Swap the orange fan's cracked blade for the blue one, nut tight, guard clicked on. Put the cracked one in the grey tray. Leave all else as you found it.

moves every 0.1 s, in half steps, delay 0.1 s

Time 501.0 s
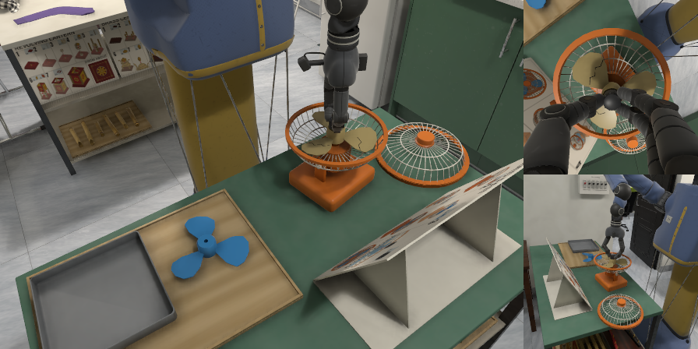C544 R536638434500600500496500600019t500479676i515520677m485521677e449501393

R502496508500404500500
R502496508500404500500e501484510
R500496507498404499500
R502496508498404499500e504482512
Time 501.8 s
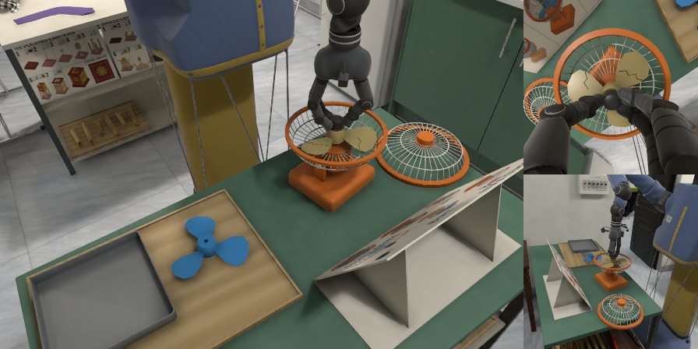C544 R537638435500600500400500500019t500479676i515520677m485520677e453492400

R499496509500404500500e501482513
R497496508500404500500e505480515
R497496508500404500500e505482515
R497496508498404499500e501486513
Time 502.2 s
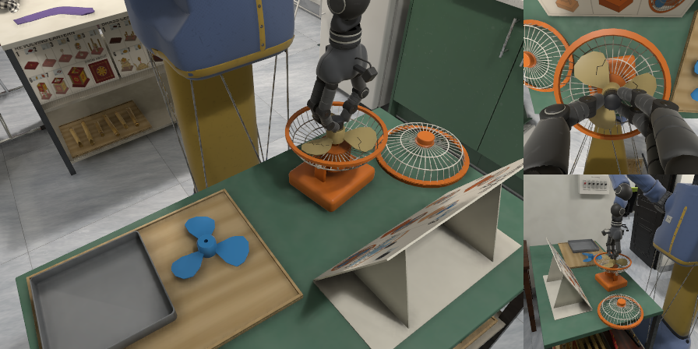C544 R537638435500600500419500441019t500479676i515520678m485521677e453488403

R499496506498404499500e501486513
R499496506500404500500
R499496506500404500500e503486514
R499496506500422500500
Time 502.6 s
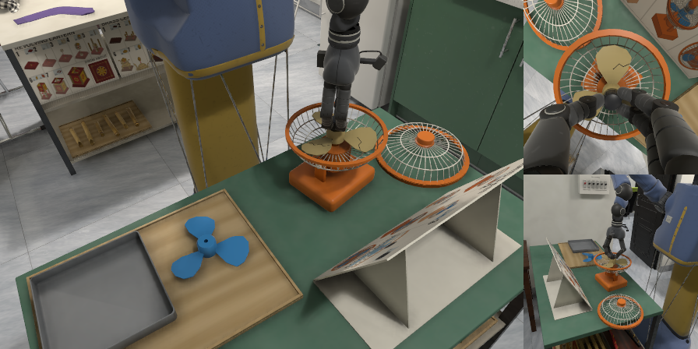C544 R537638436500600500477500403019t500479675i515520678m485521677e454485406

R499496506500460500500
R500496504500488500500
hold
hold
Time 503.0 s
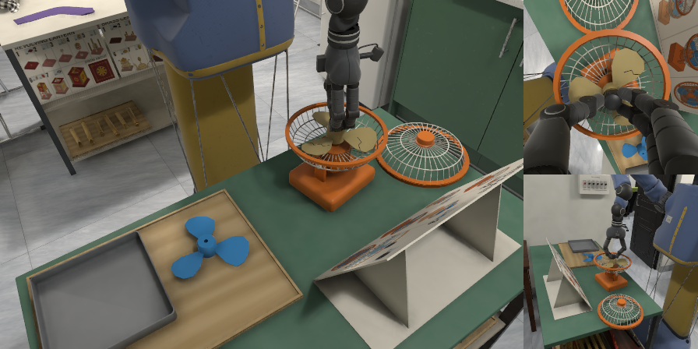C544 R536638436500600500514500401019t500479675i515520678m485521677e455482408

R500496504500502500500t500518493i500485495m500485495
R500496504500504500500t500502500i500498500m500498500
R500496504500508500500t500499500i500501500m500501500
R500498504502518501500t500498500i500502500m500502500
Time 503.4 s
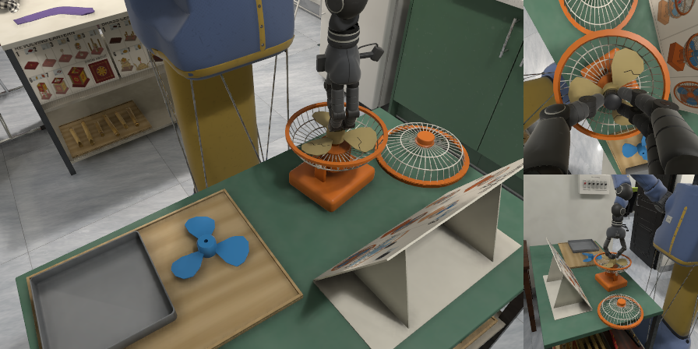C544 R536637436500600500512500401022t500477676i515522679m485523678e455482408

R500498504502550501500t500497499i500503499m500503499
R502498504500584500500t500495499i500505499m500504499e495518482
R502498504500598500500t500495500i500505499m500504499
R503498502500600500500t500496501i500505500m500503501e494522480
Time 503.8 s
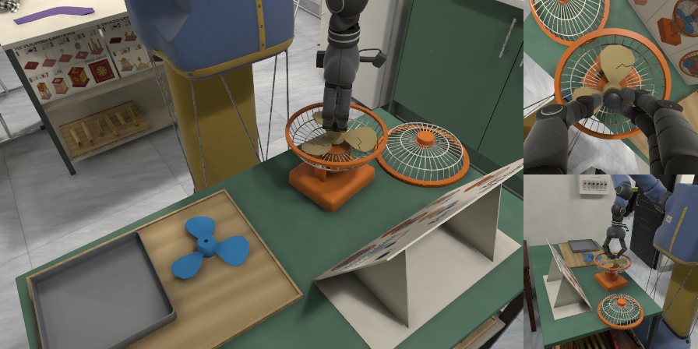C544 R537637436500600500469500405030t500474675i515526678m485526677e454484406

R502498501500600500500i500502500
R502498501500598500500e493522481
R502498501500600500500i500499500
R502498501500600500500e493522481
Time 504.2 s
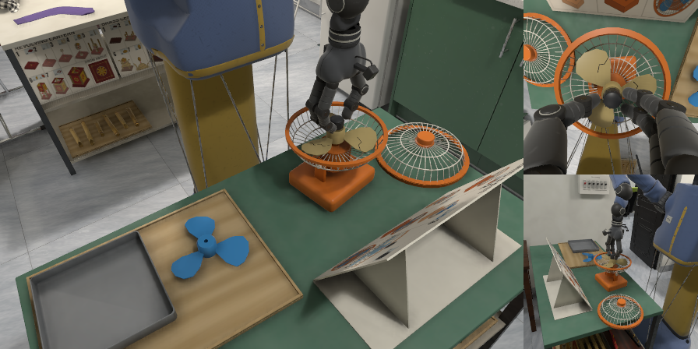C544 R537637435500600500408500460035t500471676i515529678m485528678e453490402

R501498503501600498500e493520484
R499498502500598500500
R499498502500598500500e493524481
R502498501500600500500
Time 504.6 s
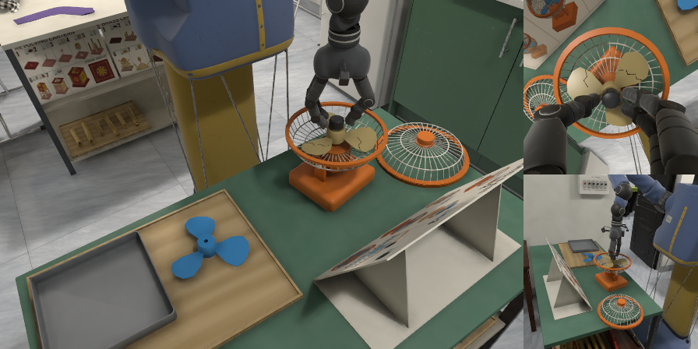C544 R537637435500600500405500532035t500471676i515528678m485528678e451494398

R502498501500600500500e493522484
R499500502502596501500
R499498502500594500500e493522484
R499498502500594500500e494518487
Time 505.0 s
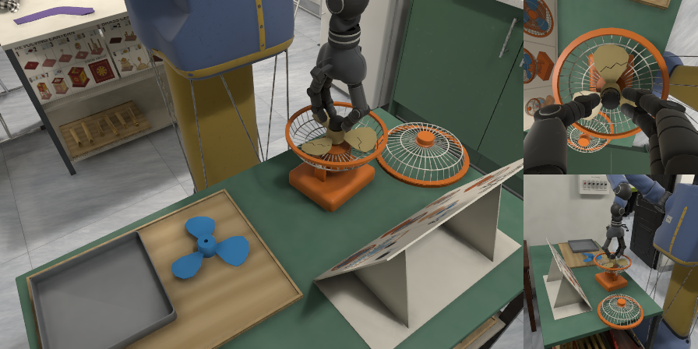C544 R536637435500600500451500587035t500471676i515528678m485528678e450499395

R499498502500594500500
R500498504500594500500e492520486
R500498504500594500500
R498498503500594500500e494518487
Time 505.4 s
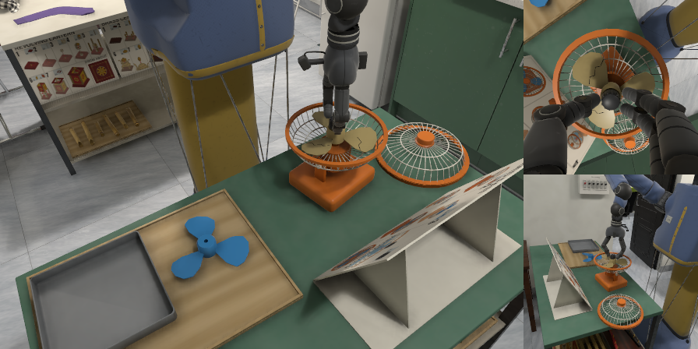C544 R536637435500600500519500598035t500471676i515528678m485528678e449502393

R500498504503596499500
R500498504502596501500e494520487
R499500502500594500500
R501498503500594500500e496516491
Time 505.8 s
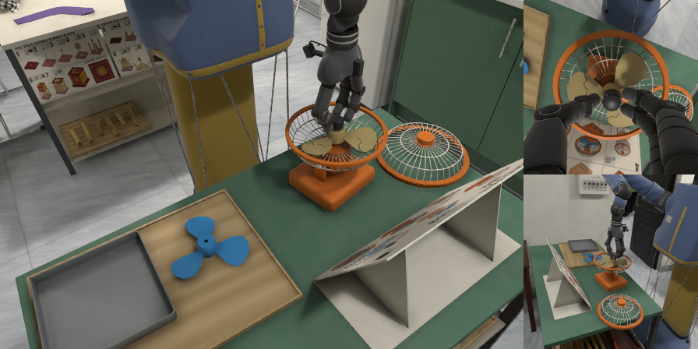C544 R536638435500600500579500562035t500471676i515528678m485528678e448506390

R500498504500596500500
R500496504500584500500
R500498504500548500500e494510494
hold
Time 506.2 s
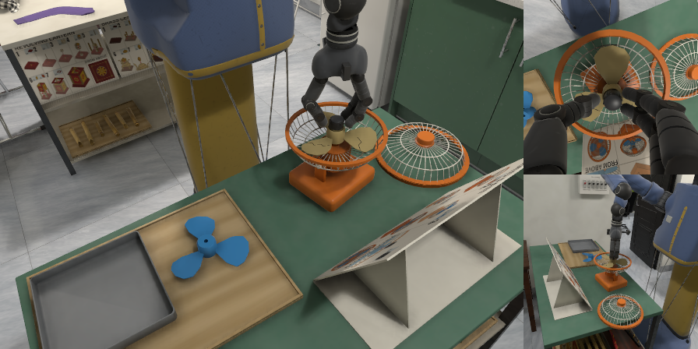C544 R536637435500600500599500511035t500471676i515528678m485528678e448508389

hold
hold
R503498502500498500500t500504500i500496500m500494499
hold
R502498501500498500500t500504500i500496500
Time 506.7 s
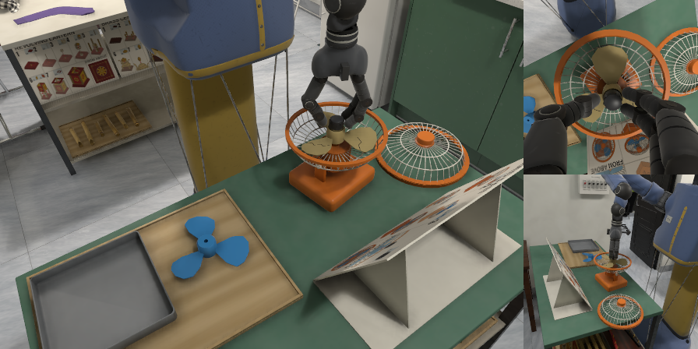C544 R536637435500600500600500510031t500473676i515527678m485526678e448508389

Rt500504500i500496500m500495500
R501498503500496500500t500504500i500496500
R500498504500488500500t500504500i500496500m500501500
R501498503500456500500t500501500i500501500m500499500
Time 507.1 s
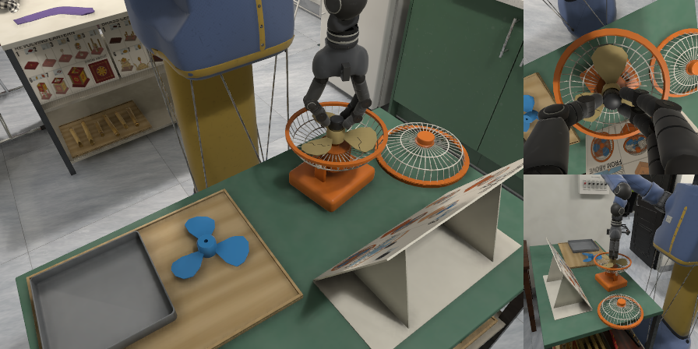C544 R536637435500600500599500512024t500476677i515523678m485522678e448508389

R501498503500422500500t500512495i500491497m500489496e500488507
R501498503497408501500t500525489i500481493m500479492
R502498504497404501500t500534482i500474489m500472488
R502498504500404500500e500488507
